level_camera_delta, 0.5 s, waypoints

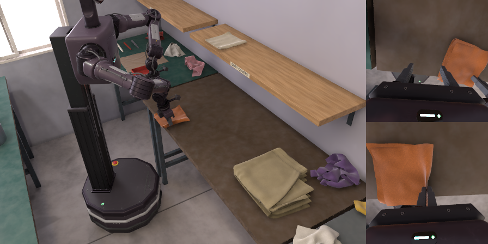R -150 1151 1556, 16 98 14, 46 6 -88, 3. L -219 1107 1770, 11 99 -10, 56 -14 -81, 70. Base. Camera 1176, -4 59 80, 100 7 0

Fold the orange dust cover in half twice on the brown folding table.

R505499489500500500498 L500500500 B500500500
